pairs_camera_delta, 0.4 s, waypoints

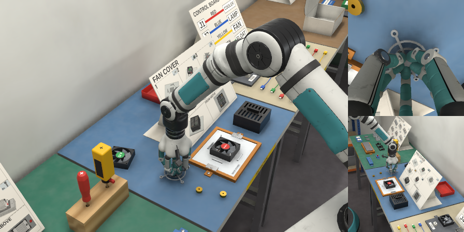R 5 173 1263, 1 80 60, -67 -44 60, 9, tips 0 -12 146, 14 -5 147, 8 12 146, -7 9 146, -10 -4 145. Base. Camera 922, -1 -80 -59

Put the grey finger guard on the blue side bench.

position x=+0 y=+12 z=+8 rotation rx=-0.1 ry=-0.3 rz=+0.1 grip=-9 thumb thumb_x=+0 thumb_y=+13 thumb_z=-7 index index_x=-22 index_y=+9 index_z=-15 middle middle_x=-12 middle_y=-17 middle_z=-13 ring ring_x=+12 ring_y=-16 ring_z=-13 little little_x=+18 little_y=+6 little_z=-12 | base forward=+0 left=+0 turn_left=+0.0
